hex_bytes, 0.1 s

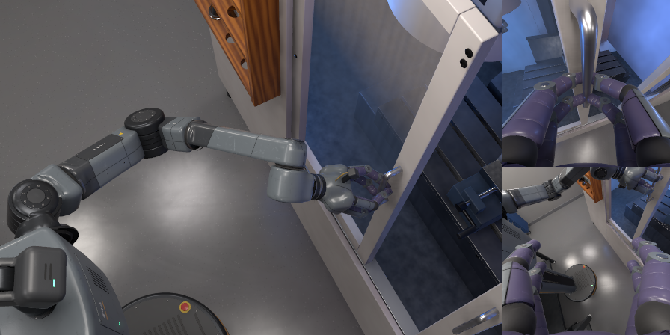R -33 1131 85, -18 60 78, 97 24 4, 151, tips 22 -87 176, 22 87 176, -22 87 176, -22 -87 176. L 235 1283 491, 85 51 11, 13 0 -99, 0, tips 23 7 175, 22 -5 174, -22 -10 174, -22 11 174. Camera 2626, -5 91 40, 100 6 0

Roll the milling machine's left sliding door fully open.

8038018038027FF7FF0008008008008008008008008008008008008007E574A7D38028007FFFFF8008008008008008008007F380E800800800
